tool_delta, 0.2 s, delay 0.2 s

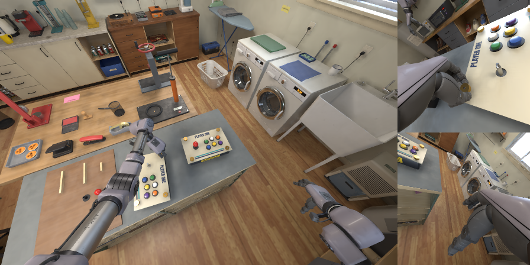R 459 661 80, 0 100 0, 20 0 98, 96, tips 15 -12 123, 26 105 124, 5 106 125, -16 106 122, -40 102 103. L -246 783 338, 0 100 1, -82 -1 57, 18, tips 15 -30 124, 22 -63 125, 5 -62 125, -12 -43 56, -28 -40 50. Base. Head 11 57. Camera 855, 0 84 54, 100 0 0

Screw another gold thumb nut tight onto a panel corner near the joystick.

R500500500500500500500 L500498499501501557485t501473490i499513495m500516492r500500500l500501500 B500500500 E499500
